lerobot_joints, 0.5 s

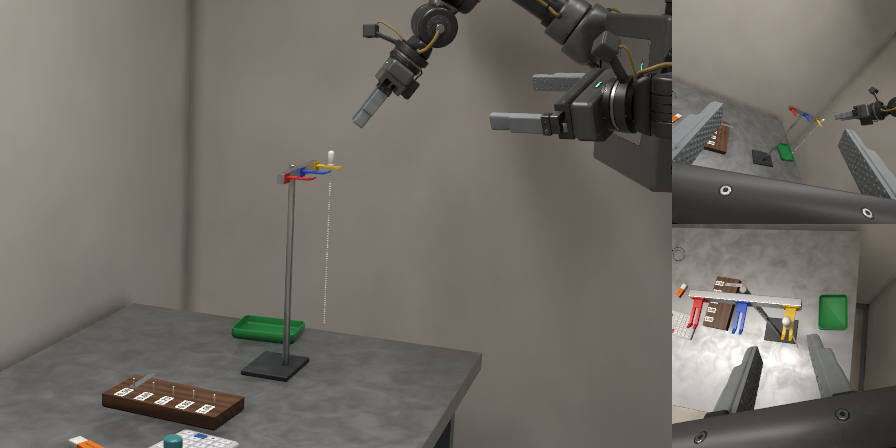R joints 124 15 -112 116 -71 -11 10, 572 -115 461, 58 -1 -81, -1 -100 0, 44. L joints -13 52 68 131 -65 24 -73, 394 437 551, 78 -62 -7, -56 -74 36, 110. Torso joints 945. Camera 664 1799 671, -3 -98 -21, -100 2 4
{"right_j1.pos": 124.1, "right_j2.pos": 14.9, "right_j3.pos": -112.0, "right_j4.pos": 115.7, "right_j5.pos": -70.7, "right_j6.pos": -10.8, "right_j7.pos": 9.7, "right_grip.pos": 40, "left_j1.pos": -13.1, "left_j2.pos": 52.4, "left_j3.pos": 67.6, "left_j4.pos": 131.1, "left_j5.pos": -64.9, "left_j6.pos": 23.9, "left_j7.pos": -72.9, "left_grip.pos": 100, "t1.pos": 944.5}

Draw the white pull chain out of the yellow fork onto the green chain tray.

{"right_j1.pos": 118.3, "right_j2.pos": 14.8, "right_j3.pos": -114.4, "right_j4.pos": 110.2, "right_j5.pos": -67.9, "right_j6.pos": -15.5, "right_j7.pos": 4.3, "right_grip.pos": 40, "left_j1.pos": -13.1, "left_j2.pos": 52.4, "left_j3.pos": 67.6, "left_j4.pos": 131.1, "left_j5.pos": -64.9, "left_j6.pos": 23.9, "left_j7.pos": -72.9, "left_grip.pos": 100, "t1.pos": 944.5}
